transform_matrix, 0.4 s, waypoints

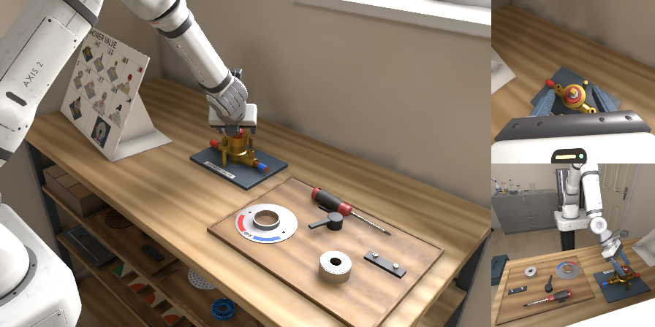R 714 85 108, 55 44 -71, 63 -77 2, 72. Base. Camera -15 -664 639, 61 60 -52, 70 -72 -1
matrix: 0.543 0.634 0.551 0.714 0.461 -0.773 0.436 0.085 0.702 0.017 -0.712 0.108; gripper: 0.072
base: 0.000 0.000 0.000

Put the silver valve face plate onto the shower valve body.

matrix: 0.542 0.634 0.551 0.709 0.460 -0.773 0.436 0.081 0.703 0.017 -0.711 0.124
